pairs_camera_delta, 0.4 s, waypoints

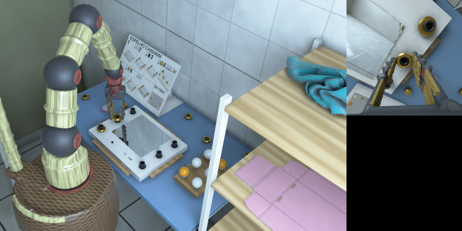R -283 -3 1852, -5 74 67, -98 -16 11, 41. Base. Camera 1307, 5 -75 -66

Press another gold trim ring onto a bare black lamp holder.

position x=-1 y=+6 z=+5 grip=-9 | base forward=+0 left=+0 turn_left=+0.0
